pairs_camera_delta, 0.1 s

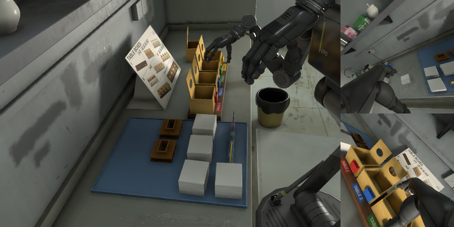R 233 -259 1520, -19 80 57, -95 0 -31, 96, tips 15 -11 123, 21 102 126, 4 106 125, -12 105 122, -27 101 104. L 222 -94 680, 9 83 55, 98 -17 10, 96, tips 15 12 123, 21 -106 124, 4 -106 125, -13 -107 122, -28 -104 102. Base. Camera 793, -9 -83 -56

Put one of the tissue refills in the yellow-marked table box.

R: position x=-13 y=+23 z=-46 rotation rx=+0.3 ry=-4.3 rz=-4.4 thumb thumb_x=+0 thumb_y=-1 thumb_z=+0 index index_x=+0 index_y=+4 index_z=-2 middle middle_x=+0 middle_y=+0 middle_z=+0 ring ring_x=+0 ring_y=+2 ring_z=+0 little little_x=+0 little_y=+4 little_z=-2 | L: position x=+0 y=-1 z=+0
